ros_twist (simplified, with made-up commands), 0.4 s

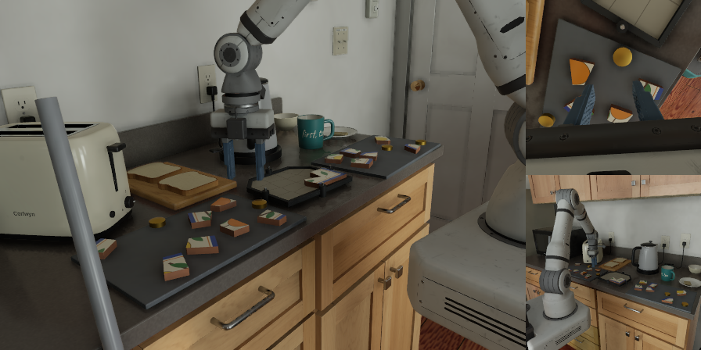R 487 250 88, 0 0 -100, -81 -58 0, 48. Base. Camera -167 722 351, 75 -59 -32, -63 -78 -4

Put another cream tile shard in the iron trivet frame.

twist: {linear: {x: 0.010, y: 0.270, z: 0.001}, angular: {x: -0.01, y: 0.00, z: 0.14}}
gripper: {position: 0.048}
cmd_vel: {linear: {x: 0.000, y: 0.000}, angular: {z: 0.000}}
